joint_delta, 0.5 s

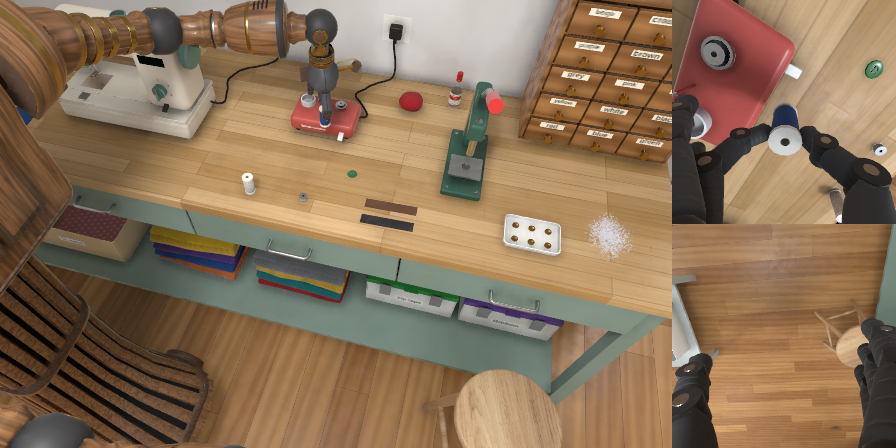R joints 53 0 61 0 -114 -90, 699 -237 214, 0 0 -100, 0 100 0, 126, tips 0 -75 145, 23 74 147, 0 74 147, -23 74 147. L joints 9 62 72 61 -90 100, 449 672 119, 1 0 -100, 44 -90 0, 22, tips 0 22 144, 23 -79 145, 0 -18 146, -23 -80 144. Torso joints 917. Camera 746 -253 984, -16 55 -82, 96 27 -1

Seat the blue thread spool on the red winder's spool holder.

R500500500499500500500 L415595442622572462485t500493498i500500500m500512496r500502501
